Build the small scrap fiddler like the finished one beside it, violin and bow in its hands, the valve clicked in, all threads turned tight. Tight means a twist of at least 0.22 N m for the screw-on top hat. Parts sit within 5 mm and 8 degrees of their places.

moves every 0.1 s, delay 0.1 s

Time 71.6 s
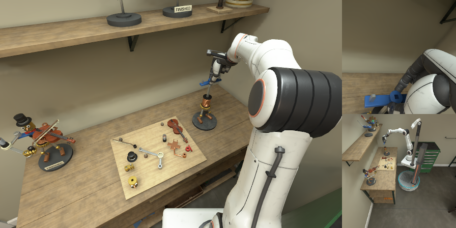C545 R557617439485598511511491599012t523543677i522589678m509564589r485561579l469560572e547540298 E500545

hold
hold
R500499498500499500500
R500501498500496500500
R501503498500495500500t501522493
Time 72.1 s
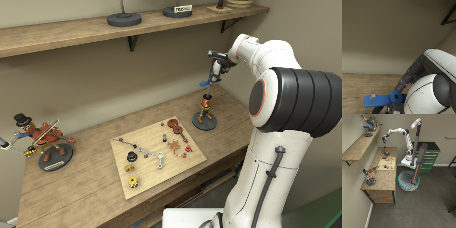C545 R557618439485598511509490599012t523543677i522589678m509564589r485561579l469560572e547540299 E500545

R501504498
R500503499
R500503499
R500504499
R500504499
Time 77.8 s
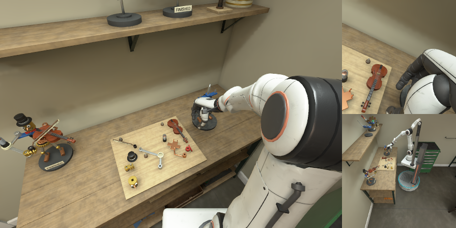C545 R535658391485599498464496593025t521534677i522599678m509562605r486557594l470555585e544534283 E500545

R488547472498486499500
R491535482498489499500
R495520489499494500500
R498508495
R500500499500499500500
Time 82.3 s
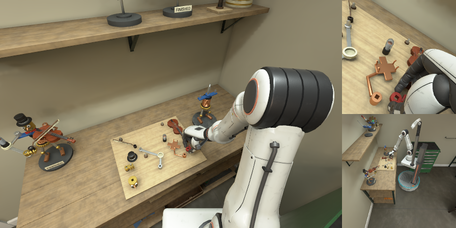C545 R526692376488599492447500585009t522545676i522589678m509562594r487557584l470557576e546542302 E500545

R500495499
R500490500
R500485500m500501499r500502499l500501499
R500480499
R500476499
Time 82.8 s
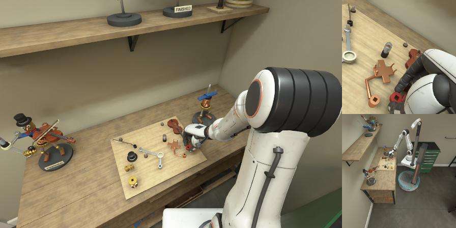C545 R525688376488599493447500585009t521545676i522589678m509563591r486559581l469559573e546540299 E500545

R500480499
R500490499
hold
hold
hold
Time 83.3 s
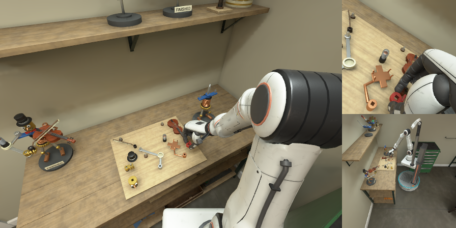C545 R525681375488599493447500585010t521545676i522589678m509563590r486560581l469559573e544537292 E500545

R501499500
R500496502500502501500
R500491505500505501500
R501484509500509500500
R504476514500514499500
R510467520500516499500
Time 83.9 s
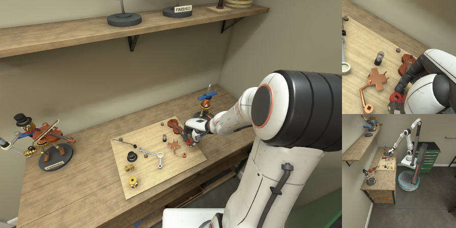C545 R526678378486599493454499589010t521545676i522589678m509563590r486560581l469559573e544536290 E500545

R517460525500517500500
R522456528500517500500
R524454528500517499500
R525455528500517499500
R525455529500517499500
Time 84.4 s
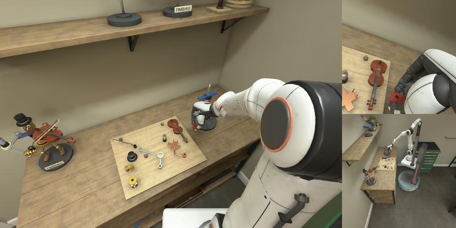C545 R535657392485599498484500599010t521545676i522589678m509563590r486560581l469559573e542533279 E500545

R523458529500517499500
R521460529500517499500
R520461531500518499500
R518464531500519499500
R516466531500520499500t502507499r499501499
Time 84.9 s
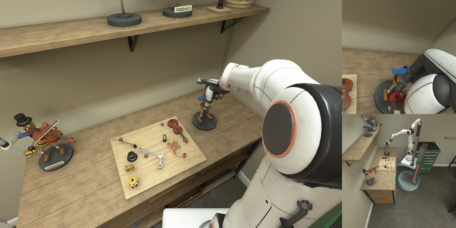C545 R547633409485599503517500599010t521545676i522589678m509563590r486560581l469559573e541533278 E500545

R514467533500522499500
R513468536500524499500
R511475538500526499500
R509485538500527499500
R505498533500525498500
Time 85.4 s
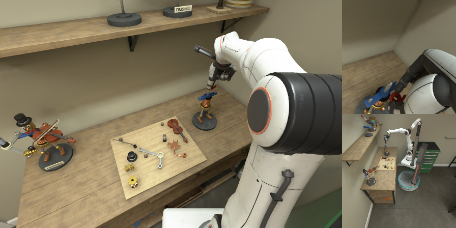C545 R555616428486599509557501582010t523545677i522589678m509563590r485560580l469559573e541537290 E500545

R500509523500519498500
R498512512500511499500
hold
hold
hold
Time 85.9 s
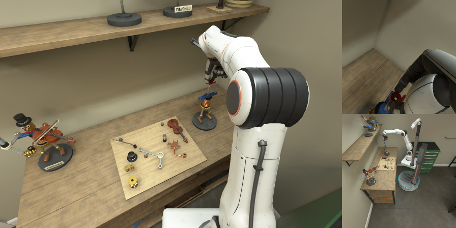C545 R556618439490599512578500562009t523545677i522589678m509563590r485560580l469559573e539542304 E500545

hold
R500501499
R500501499
hold
hold
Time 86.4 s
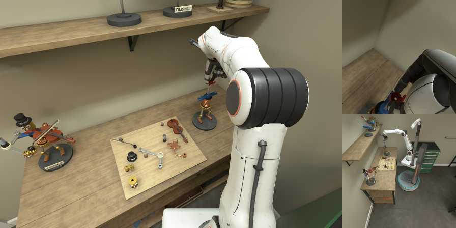C545 R556619439490599512578500563009t523545677i522589678m509563590r485560580l469559573e539542304 E500545

R501500499
R501501498t499507498
R502502498
R501503498
R501504499
R500504499
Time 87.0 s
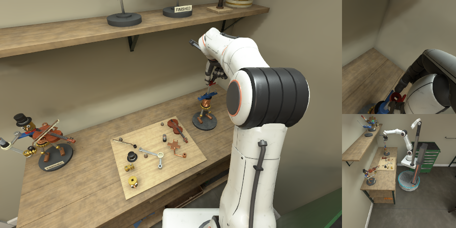C545 R556620439490599512578500563009t521545677i522589678m509563590r485560580l469559573e539542304 E500545

R500504499
R500504499
R501505499
R501505499
R500504499
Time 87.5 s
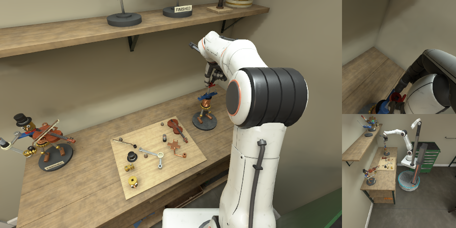C545 R556623439490599512578500563009t521545677i522589678m509563590r485560580l469559573e539543304 E500545

R500504499t501507498
R500504499
R501504499
R501504499
hold
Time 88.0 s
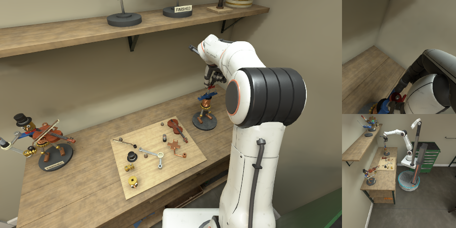C545 R556626439490599512578500563010t522545677i522589678m509563590r485560580l469559573e539543305 E500545

R500500499
hold
hold
hold
hold
R501498499
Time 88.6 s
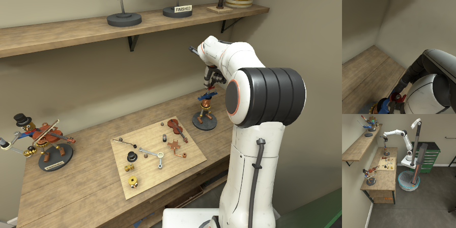C545 R556627439490599512578500563010t522545677i522589678m509563590r485560580l469559573e539543305 E500545

hold
R501498499
hold
hold
R501516499499499499500
R501532499
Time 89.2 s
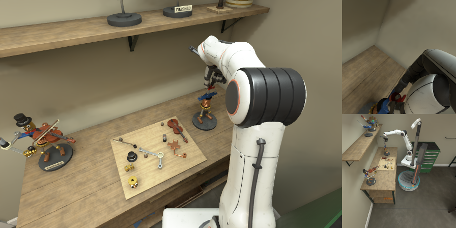C545 R556627439491599512578500563010t522545677i522589678m509563590r485560580l469559573e539543305 E500545

R501532499500500500500
R501516498
R501504498
hold
hold
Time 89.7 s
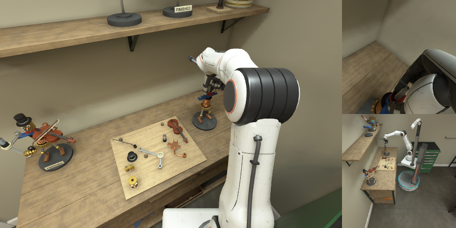C545 R556638439491599511577500563010t522545677i522589678m509563590r485560580l469559573e539545308 E500545

Rt501504499i500497499
Rt501500500i500499500
Rt500499500i500501500
Rt499498500i500502500
Ri500502500
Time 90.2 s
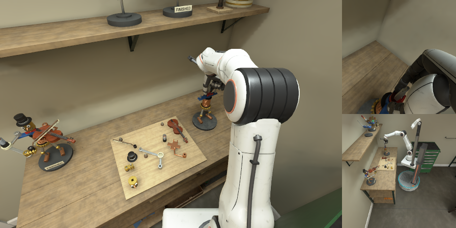C545 R556638439491599511577500563012t522543677i522590678m509563590r485560580l469559573e539545308 E500545

Rt500499500i500502500
R500494499i500500499
R500485499i500499500
R500477499t500498500m500500503r500499502l500499502
R500476498i499500501m500499507r500498506l500500504
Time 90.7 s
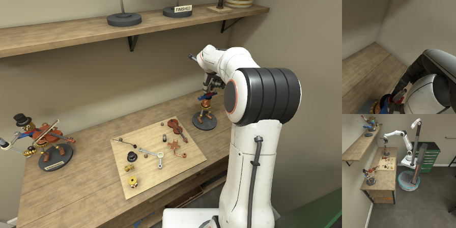C545 R556634439491599511578500563014t522542677i522591677m509563590r485560580l469559573e539544307 E500545

R500483498i499501500m500499505r501498505l500499505
R500491499t499500500m500497507r501496506l501496505
Rm499497506r500499507l501497506
Rl501499505
Rm500500503r499501505l501501504
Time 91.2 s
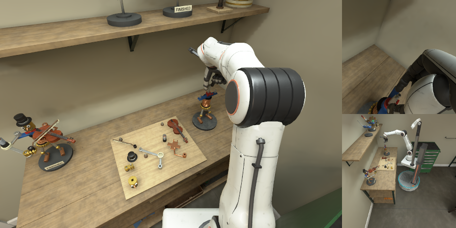C545 R556628439491599511577500563014t521541677i521593678m509559600r486556590l469555581e539543305 E500545

Rt500498500i500503501m500501503
Rt500487502i500515503m499500513
Rt500467503i501533503m497516548
Rt501458500i506539500m497555569
Rt501461497i511537496m499585558l500499501
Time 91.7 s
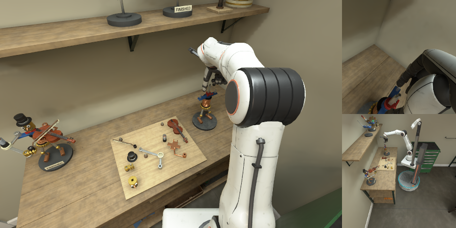C545 R556628439491599511577500563051t521518680i522618681m508564636r486557594l470556584e539543305 E500545

Rt500473495i509524496m502571526
Ri506512498m503538504
Rm502513499
hold
Ri501501500
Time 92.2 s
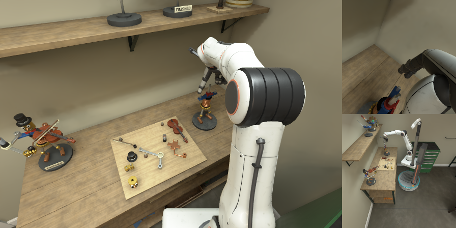C545 R556628439491599511577500563136t521484675i533647677m509648678r486557594l469555585e539543305 E500545

hold
hold
hold
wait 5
R497492490500504500500t500511502i500492501m500494500
R492487478499509499500t500517502i500486501m500489500
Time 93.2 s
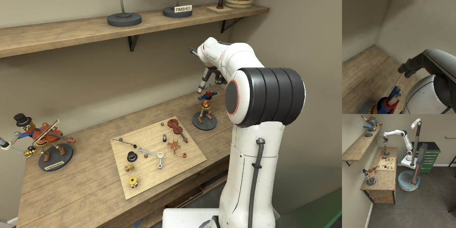C545 R556628439491599511577500563136t521484675i534649677m509649678r486557594l469555585e539543305 E500545

R482492464498516499500t500516501i500486500m500488500
R474505456497523499500t500511500i500489500m500488500
R469517454497526498500t500510500i500488500m500488500
R468525456496526498500t500513500i500487500m500488500
R469529459496525499500t500512500i500488500m500488500
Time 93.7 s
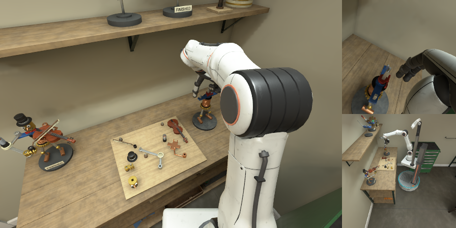C545 R546629420496599512594500534104t521505677i534629678m509632678r486557594l469555585e534540298 E500545

R469530460496525500500t500510500i500488500m500488500
R468531459495524500500t500509500i500488500m500488500
R468530459495522500500t500509500i500488500m500488500
R467530459496520501500t500509500i500488500m500488500
R467529459496519501500t500509500i500488500m500488500
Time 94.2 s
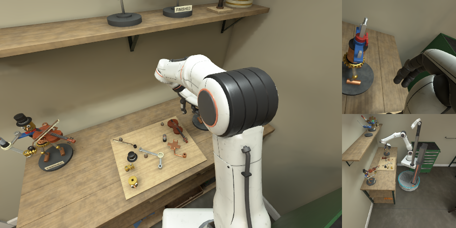C545 R529645398501600507599500489067t521522677i534608678m509613678r486557594l469555585e525542302 E500545

R467527458496517501500t500509500i500489500m500488500
R466526459497514501500t500510500i500495500m500489500
R465526458498512501500t500509500i500496500m500495500
R464525458498510502500t500504500m500496500
R464524457498509502500i500499500m500499500
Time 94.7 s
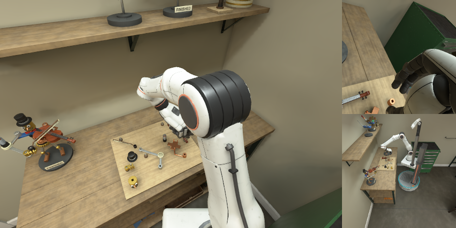C545 R510660377502600504592499461038t521536677i534595678m509595678r486557594l469555585e517545303 E500545

R465524458498508502500t500504498i500497499m500496499r500500498l501500498
R466526458498507501500t500502500i499500500m500499500r501500500l501500500
R468526460498506501500i500501500
R475522468r500500501
R485516478499501502500
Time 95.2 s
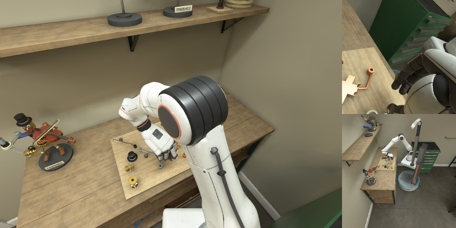C545 R490674355502600502585499448032t521539677i533593678m509593678r486557593l470555584e508548302 E500545

R493508488499501502500
hold
hold
hold
hold
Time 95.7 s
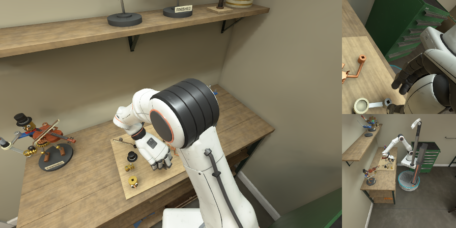C545 R486679349501600501584500446033t521539677i534594678m509593678r486557594l470555585e506548301 E500545

R501505500
R501512500
R501520499
R501523499
R501521499
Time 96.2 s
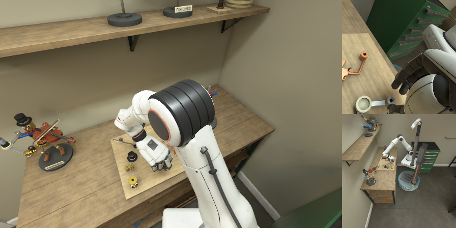C545 R486684349501600500584500446033t521539677i534594678m509593678r486557594l470555585e504551304 E500545

R501515500
R501507499
hold
R501499499
hold
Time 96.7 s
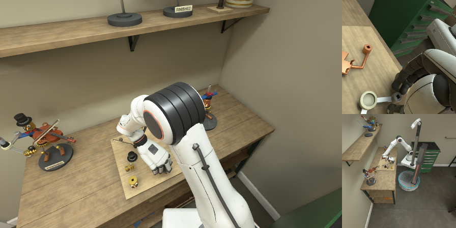C545 R486691349500600501584500446033t521539677i534594678m509593678r486557594l470555585e502554306 E500545

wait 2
Rt500506500i500495500m500495500
hold
Rt500506500i500495500m500495500
Rt500505500i500495500m500495500
Rt500505500i500495500m500495500
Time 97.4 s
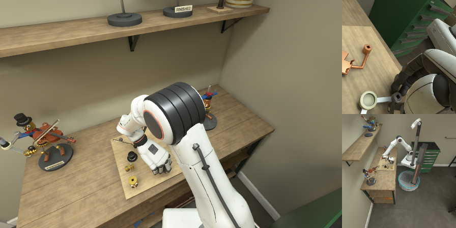C545 R486691349500600501584500446022t522545677i534589678m509588678r486557594l470555585e502554306 E500545

Rt500505500i500495500m500495500
Rt500500499i500495500m500500499
Ri500495500m500501499
Ri500495500
Rt500506499i499498499m500497499
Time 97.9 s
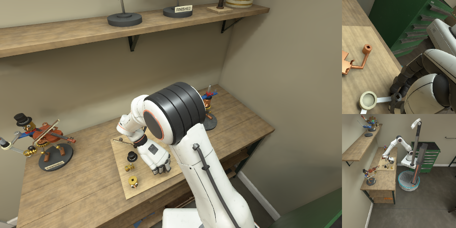C545 R486691349500600501584500447015t522547677i534582678m509586678r486557594l470555585e502554306 E500545

Rt501517495i498494497m500492497r500501497l500501497
Rt502518495r500500496l501500496
R501497499t502519494i499493497m500491496r500500496l501501496
R501494499t502521493i498491497m499489496r500500496l501501496
R501490499t502522492m499488495r500500496l501501496
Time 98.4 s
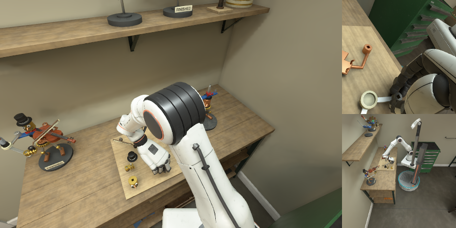C545 R486691349500600501584500447011t521550676i533580677m509585677r486557590l470556581e502554306 E500545

R500485500r500501496
R500480500m500489496r500501496l500501497
R501475499t502526490i498490496m500488495r500501496l500501497
R501479499t502529489i498488496m500487495r499501496l500501497
R501489499t503532487i498487494m499485493r499501497l500501497
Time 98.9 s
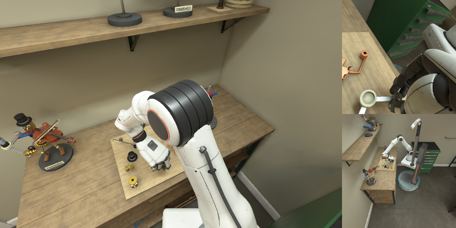C545 R486682349500600500585500447010t522550676i533579677m509584677r486558584l470558576e505550303 E500545

Rr499501497
Ri497488495r500502498l500501498
hold
hold
R501499500t502531487r499502499
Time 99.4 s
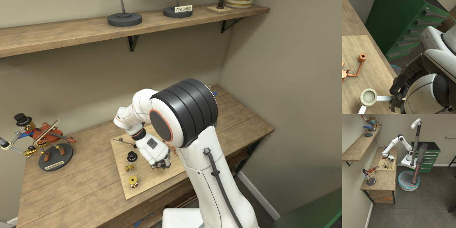C545 R486680349501600500584500446009t522551676i533578677m508584677r486560580l469559572e505549302 E500545

hold
R501499500501500501500
hold
hold
R504493504500496500500
R508487511500491500500
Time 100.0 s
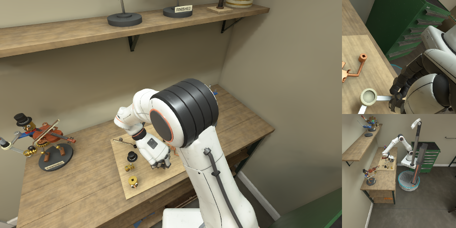C545 R486680349500600501584500446009t522551676i533579677m508584677r485561579l469559572e506549302 E500545

R514480519501486500500
R519476525502482500500
R525471533502476500500
R530467541501472500500
R532465544501470500500
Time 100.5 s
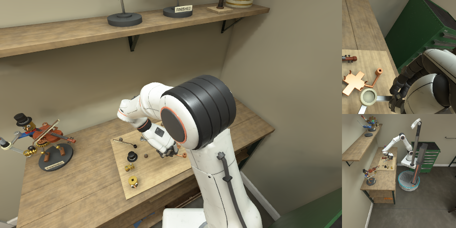C545 R494669361499600501597501474009t522551676i533579677m508584677r485561579l469559572e512544297 E500545

R533466545502470500500
R533466544503470500500
R534465546503469500500t501531487m500484493
R534465545503469500500
R533466544503470500500
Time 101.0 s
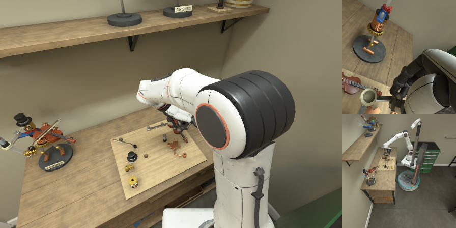C545 R512651386498600501595502531009t522551676i533579677m508584677r485561579l469559572e525537289 E500545

R532465545503470501500
R530466544502470501500
R527466542502471501500
R523467539503473501500
R518474531503474501500
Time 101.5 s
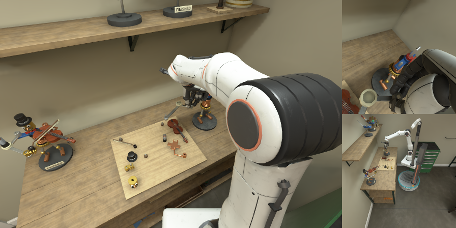C545 R528634410496600499563503577009t522551676i533578677m508584677r485561579l469559572e534535286 E500545

R512485521502475501500
R508493514502476502500
R507495510502477502500
R508497508502477502500
R507500507501478502500
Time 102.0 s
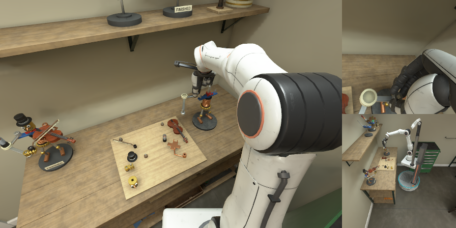C545 R534627421496600498521503598009t522551676i533578677m508585677r485561579l469559572e538536288 E500545

R507501507501478502500t500531488
R506501507501477502500
R506501506501477502500
R506502506500476502500
R507503507499473502500
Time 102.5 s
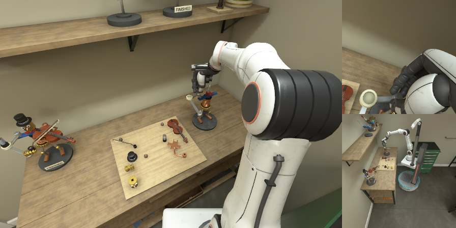C545 R538628425497600497478502597009t521551676i533578677m508585677r485561579l469559572e542539296 E500545

R508503508499471502500
R508504508499471502500
R508504507499470501500
R508504507499470501500i498489496m500483492
R507504506498472501500
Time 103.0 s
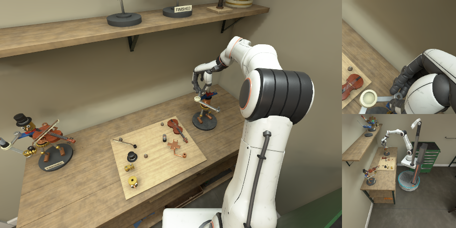C545 R542630429499600495430503572009t521551676i533578677m508585677r485561579l469559572e549549312 E500545

R506503504498479501500
R503502502499487501500
R501500500499494501500
hold
hold
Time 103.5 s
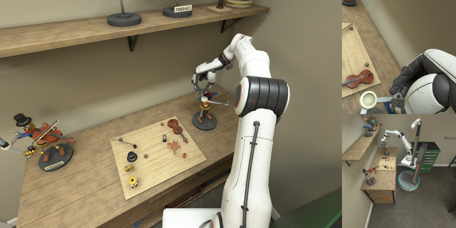C545 R545632431500600494410503544009t521551676i533577677m509585677r485561579l469559572e554560325 E500545

hold
hold
R500498499499500499500
R499498498
hold
